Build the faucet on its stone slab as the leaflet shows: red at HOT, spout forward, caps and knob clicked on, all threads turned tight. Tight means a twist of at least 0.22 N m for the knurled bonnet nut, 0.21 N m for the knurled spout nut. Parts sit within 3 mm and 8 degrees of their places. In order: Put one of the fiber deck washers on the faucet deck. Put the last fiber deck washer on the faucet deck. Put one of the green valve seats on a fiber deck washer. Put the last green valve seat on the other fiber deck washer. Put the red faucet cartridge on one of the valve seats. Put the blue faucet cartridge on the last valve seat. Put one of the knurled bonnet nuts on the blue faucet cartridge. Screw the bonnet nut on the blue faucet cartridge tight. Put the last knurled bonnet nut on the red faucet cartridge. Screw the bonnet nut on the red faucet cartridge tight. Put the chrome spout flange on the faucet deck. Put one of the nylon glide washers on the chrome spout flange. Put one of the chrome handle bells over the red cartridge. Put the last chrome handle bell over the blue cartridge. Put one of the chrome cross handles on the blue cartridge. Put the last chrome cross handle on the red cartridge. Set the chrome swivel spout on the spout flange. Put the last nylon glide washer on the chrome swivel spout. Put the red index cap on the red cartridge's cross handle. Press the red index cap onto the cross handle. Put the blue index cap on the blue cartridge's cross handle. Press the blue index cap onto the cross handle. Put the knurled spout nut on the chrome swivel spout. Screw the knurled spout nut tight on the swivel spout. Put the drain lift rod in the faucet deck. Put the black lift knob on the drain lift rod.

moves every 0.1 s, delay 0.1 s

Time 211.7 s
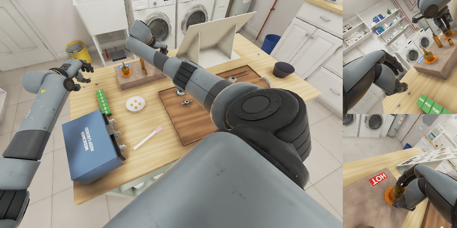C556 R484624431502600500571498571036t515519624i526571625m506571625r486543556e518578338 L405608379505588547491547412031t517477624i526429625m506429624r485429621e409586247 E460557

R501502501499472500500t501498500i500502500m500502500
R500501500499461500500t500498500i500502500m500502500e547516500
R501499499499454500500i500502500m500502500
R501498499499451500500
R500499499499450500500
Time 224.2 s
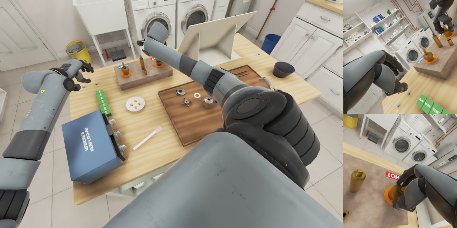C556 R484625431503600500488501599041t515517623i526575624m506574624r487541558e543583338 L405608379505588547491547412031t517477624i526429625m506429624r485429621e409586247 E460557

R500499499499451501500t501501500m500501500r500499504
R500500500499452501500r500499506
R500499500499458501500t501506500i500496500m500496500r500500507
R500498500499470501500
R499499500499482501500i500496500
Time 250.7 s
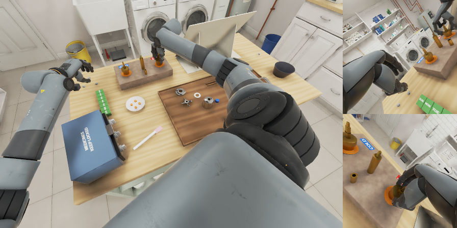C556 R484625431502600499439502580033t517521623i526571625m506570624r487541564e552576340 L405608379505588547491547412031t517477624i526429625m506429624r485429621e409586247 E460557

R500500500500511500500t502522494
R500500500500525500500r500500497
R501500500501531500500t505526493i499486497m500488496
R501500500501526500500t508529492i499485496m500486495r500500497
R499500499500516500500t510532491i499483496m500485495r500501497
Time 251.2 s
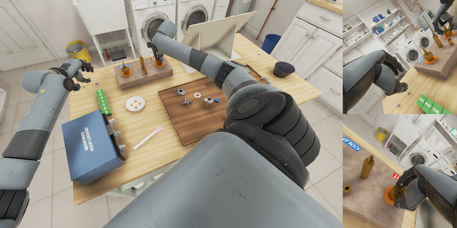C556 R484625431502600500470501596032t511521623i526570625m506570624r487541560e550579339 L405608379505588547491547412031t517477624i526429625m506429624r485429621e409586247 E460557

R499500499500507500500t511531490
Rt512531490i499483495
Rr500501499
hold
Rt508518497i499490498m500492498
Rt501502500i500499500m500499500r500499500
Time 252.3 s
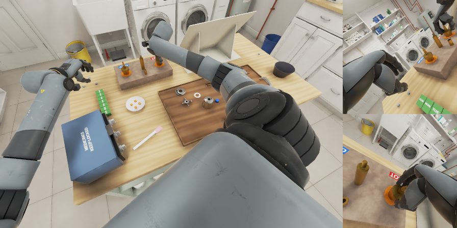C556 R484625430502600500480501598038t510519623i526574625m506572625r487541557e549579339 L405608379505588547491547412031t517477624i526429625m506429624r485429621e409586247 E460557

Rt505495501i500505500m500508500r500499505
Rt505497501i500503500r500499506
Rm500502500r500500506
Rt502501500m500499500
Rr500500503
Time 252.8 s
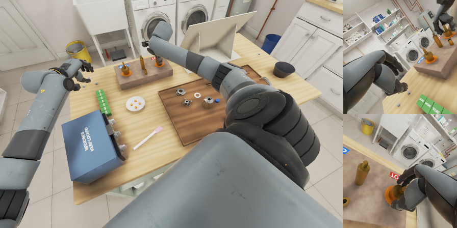C556 R484625430502600500480501598048t516514624i526578625m506579625r487540565e549579339 L405608379505588547491547412031t517477624i526429625m506429624r485429621e409586247 E460557

hold
Rr500500501
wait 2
R500501500500498500500t501501500i500499500m500499500
R500501500500494500500t501508499i500496499m500496499r500500499
R500501500500481500500t500502500i500497500m500498500r500500501
R500500500500469500500t500507499i500496499m500496499r500500499
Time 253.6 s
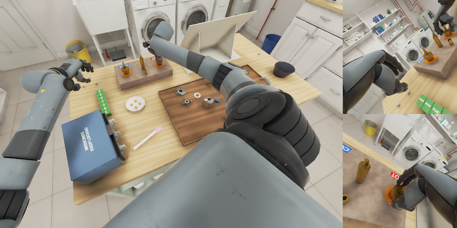C556 R484625430502600499472501596041t517518623i526576624m506576624r487540566e549579339 L405608379505588547491547412031t517477624i526429625m506429624r485429621e409586247 E460557

R501499500500471500500t500499500i500500501m500500501r500500501
R500499500500480500500i500501500e503490504
R500499501500491500500
R500499500500497500500
hold
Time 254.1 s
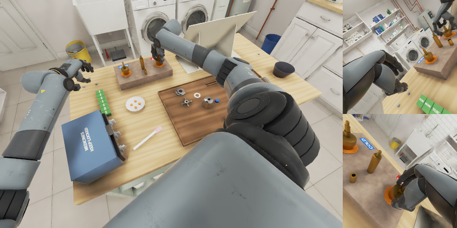C556 R484625431502600500439502579041t517518623i526576625m506575625r487540567e552575340 L405608379505588547491547412031t517477624i526429625m506429624r485429621e409586247 E460557

R500500500t500502500i500497500m500496499
Rt500505500i500495500m500494499
Rm500494500
Rt500499500i500495500m500495500
Rt500506499i500497499m500498499r500500499
Rt501519496i499492498m500493497r500500497
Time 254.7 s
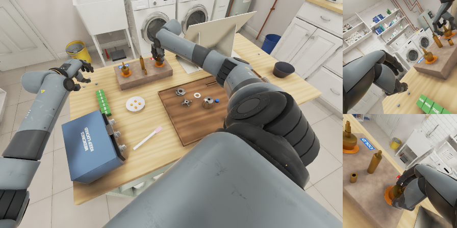C556 R484625431502600500439501579036t517518623i526571625m506570625r487540567e552575340 L405608379505588547491547412031t517477624i526429625m506429624r485429621e409586247 E460557

Rt503531491i499487496m500488495
Rt503533490i499486496m500487495r500500497
Rt503533490i499484496m500485495r500500497
R500500500500502500500t503532490r500500497
R500500500500506500500r500500497
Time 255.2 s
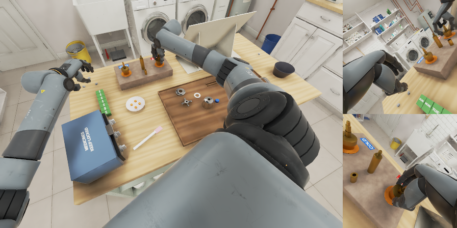C556 R484626431502600500440501580033t516521623i526571624m506570624r487540562e552576340 L405608379505588547491547412031t517477624i526429625m506429624r485429621e409586247 E460557

R500500500500520500500r500500497
R501500500500532500500
R501500501500529500500t508532490r500501497
R501500501500520500500
R500500500500510500500t513532490
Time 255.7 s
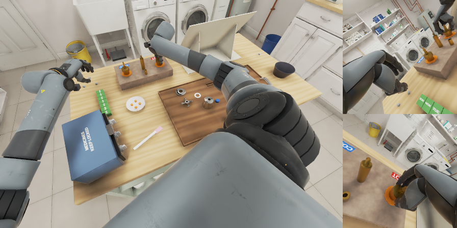C556 R484626431502600499477501597032t510522623i526570624m506569624r487541558e550579339 L405608379505588547491547412031t517477624i526429625m506429624r485429621e409586247 E460557

Rm500486494r500501499
hold
hold
R499500499500506500500t514532490r500501499
R499500499500511500500
R498500499500515500500
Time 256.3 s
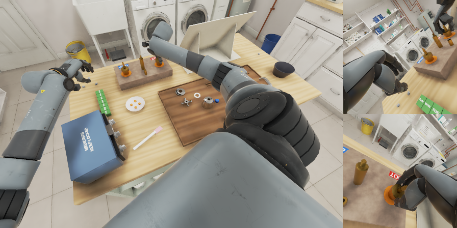C556 R484626431502600499484501599031t511522623i526571624m506567624r486543556e548579339 L405608379505588547491547412031t517477624i526429625m506429624r485429621e409586247 E460557

R498500499500516500500
R498500499501511500500t516532489i498483495m500488495
R495500499
R494500500500501500500m500492497 L498501500
R492500500 L497501500
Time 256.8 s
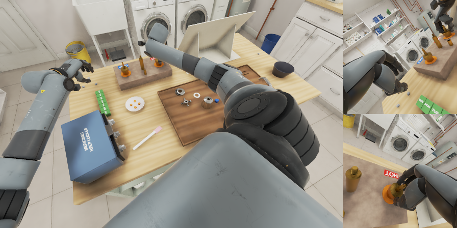C556 R485626431502600500501500600028t515523623i526571624m506563622r486543556e545580340 L405608379504588547491547412031t517477624i526429625m506429624r485429621e408586247 E460557

hold
Rt510523494i499486497m500496499 L497501500
Rt503508499i499495499m500499500
R491500500t500499500i500501500m500501500
R491500500i500501500m500501500
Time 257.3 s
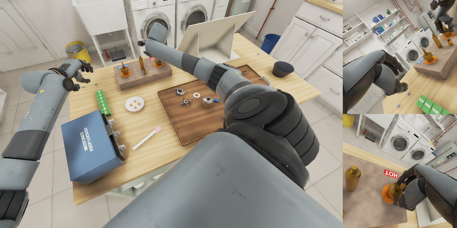C556 R485626431503600500501500600029t514522623i526572625m506563622r486543556e544580340 L404608379504588547491547412031t517477624i526429625m506429624r485429621e408586247 E460557

R492500499t502499500i500502500m500502500
Rt502499500i500503500m500502500 L499501501
R495499499t503497500i500505500m500505500r500499502
R498499499t503498500m500506500r500499505 L501500500
Rt503499500i500501500m500506500r500499505
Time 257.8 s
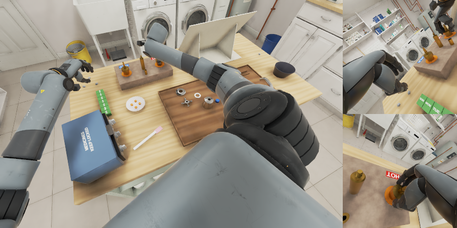C556 R484626430502600500501500600040t515517623i526576625m506571623r487542557e545580339 L405608379505588547491547412031t517477624i526429625m506429624r485429621e409586247 E460557

R502499500t502500500i500498500m500505501r500499505 L502500500
R502499501500499500500t500501500m500503501r500499505
R502500501500495500500m500500501r500499505 L501500501
R501500500500490500500
R500500499500486500500 L500499500
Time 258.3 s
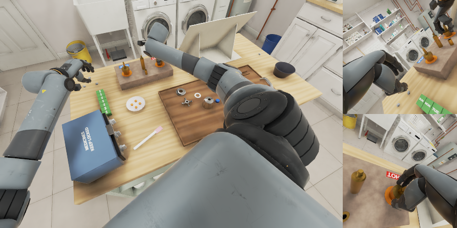C556 R485626431502600500496500600043t517517623i526575625m506577624r487541565e547580339 L406608379505588547491547412031t517477624i526429625m506429624r485429621e410586247 E460557

R499500499500484500500t500501501
R498500499500485500500 L499500499
R497499499500488500500t500501500 L498500499
R498500499500493500500 L498500499
hold
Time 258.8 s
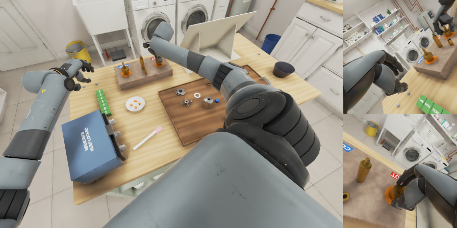C556 R484626430502600500472501596042t517518624i526575625m506576625r487540566e550579339 L405608379505588547491547412031t517477624i526429625m506429624r485429621e409586247 E460557

hold
R500499500t500503500i500497500m500497500
Rt500505500i500495500m500495500
Rt500500501m500495500
Rt500499500i500498500m500495500
Rt501507499i500497499m500497499
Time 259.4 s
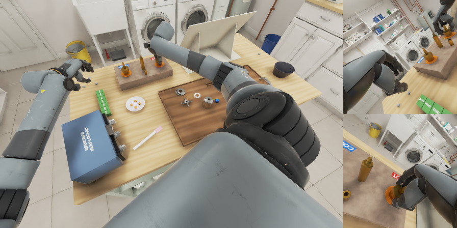C556 R483625430502600500470501595038t517518624i526572625m506572625r487540566e550579339 L405608379505588547491547412031t517477624i526429625m506429624r485429621e409586247 E460557

Rt502521495i499492498m500493497r500500498
Rt503532491i499486497m500488495r500500497
Rt503533489i499485496m500486494
Rt503533490i499484496m500485495r500500497
Rr500500497
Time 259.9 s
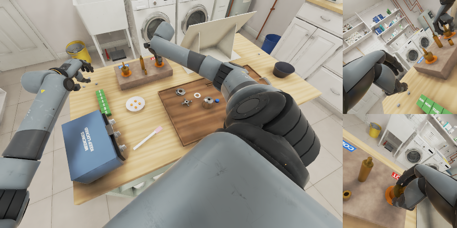C556 R483626430502600500470501596034t517521623i526571624m506571624r487541564e550579339 L405608379505588547491547412031t517477624i526429625m506429624r485429621e409586247 E460557

Ri499484496
Rr500500497
hold
hold
R500500500500501500500r500501498
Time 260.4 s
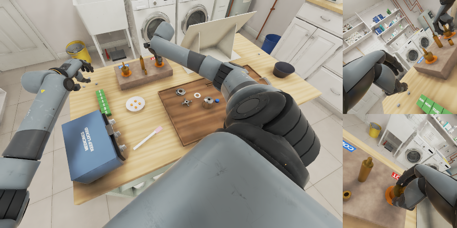C556 R483626430502600500471501596033t517521624i526571624m506571624r487541559e550579339 L405608379505588547491547412031t517477624i526429625m506429624r485429621e409586247 E460557

R500500500500505500500
R500500500500514500500
R500500500501521500500t502526493i499488497m500488496r500501498
R501500500501519500500t505526493m500487496
R502500500500513500500t507529491i499487497m500485495r500501499e493499502
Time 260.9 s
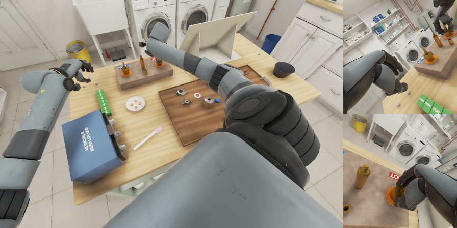C556 R483626430502600500494500600033t512522623i526569624m506572625r486542556e546581339 L405608379505588547491547412031t517477624i526429625m506429624r485429621e410586247 E460557

R502500500500507500500t509532490i499486497m500482494
Ri499487496
R504500500 L502499500
Rt510532489
Rt508525493i499490497m500486495
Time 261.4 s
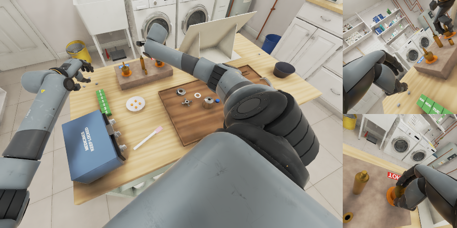C556 R483625430502600501500499600032t512522623i525568624m506573625r486543556e546580339 L405608379505588547491547412031t517477624i526429625m506429624r485429621e410586247 E460557

Rt502509499i500497500m500495499
Rt499499500i500500501m500501500
Rt499499500i500501500m500501500
R502500500t499499500i500501500m500502500 L500500499
Rt500498500i500501499m500503500
Rt500495500i500505500m500506500r500499502
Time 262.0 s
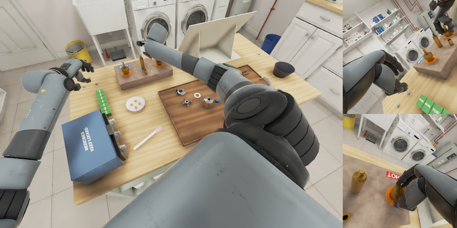C556 R483625430502600500501499600038t512519623i526572625m506574625r486543556e545580339 L405608379505588547491547412031t517477624i526429625m506429624r485429621e409586247 E460557

Rt503494500i501507500m500504500r500499505 L500499500
R499500500t503497500m500501500r500497506
Rt503500500i500503500r500498506
Rr500499505 L499500499
Rt501501500i500499500r500500504
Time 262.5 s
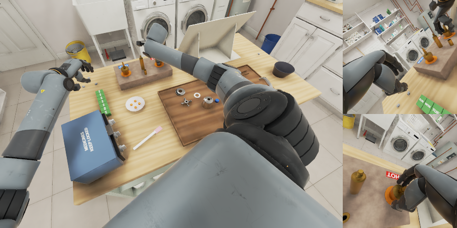C556 R483625431502600500501500600048t515514623i526579625m506578625r487540562e545580339 L405608379505588547491547412031t517477624i526429625m506429624r485429621e409586247 E460557

Rt501501500
hold
R500497499
R501486499 L501500501
R501475500
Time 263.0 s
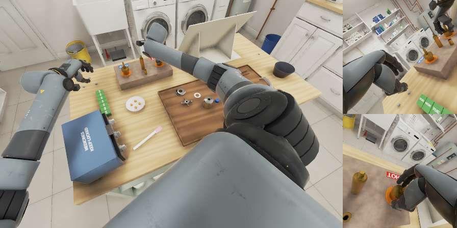C556 R483623430502600500501500600046t516515623i526578625m506578625r487540566e546579340 L405608379505588547491547412031t517477624i526429625m506429624r485429621e409586247 E460557

R501471500
R500475499
R500485499
hold
hold
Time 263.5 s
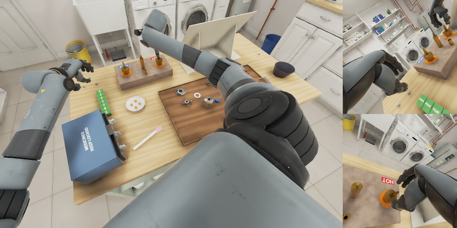C556 R483613430502600500501500600046t516515623i526578625m506578625r487540566e546576341 L405608379505588547491547412031t517477624i526429625m506429624r485429621e409586247 E460557

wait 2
R500499500
Rt500497501i500504501m500496498
Rt500489501i501513501m500482488
Rt500479500i502520500m500469470
Rt501477498i502520499m500474461
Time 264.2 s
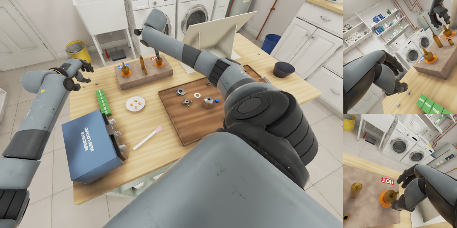C556 R483613430502600500501500600051t516509624i527586626m506566618r487540566e546576341 L405608379505588547491547412031t517477624i526429625m506429624r485429621e409586247 E460557

Rt500482497i501514498m500485463
Ri501508498m500496480
Rt500496499m500499492
Rm500499497
hold
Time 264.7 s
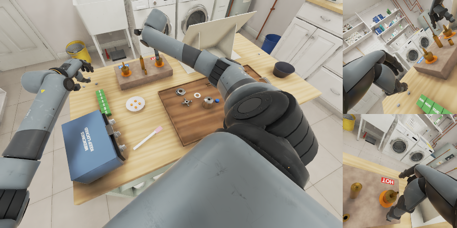C556 R483613430502600500501500600070t517487622i529603624m506544576r487540566e546576341 L405608379505588547491547412031t517477624i526429625m506429624r485429621e409586247 E460557

hold
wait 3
R502485497500502500500
R506474491500504501500t500509502i500498501
R515488478501508503500t500514502i499492501
R523512465502514504500t500516498i499489501e537514485
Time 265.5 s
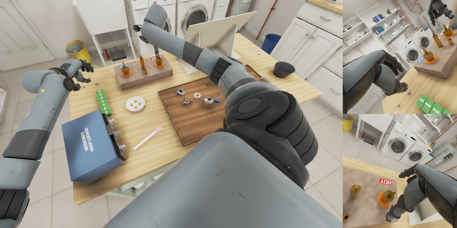C556 R485606428500600501505499600065t517491623i529602625m506544575r487540566e551577340 L405608379505588547491547412031t517477624i526429625m506429624r485429621e410586247 E460557

R527525460502516505500t500512495i499489499e539519479
R528529460502517505500t500511489i499491495e536520476
R527530460501517505500t500505493i499490489
R527530459500517506500t500504493i500495493
R527529460500516506500t500502496i500497493
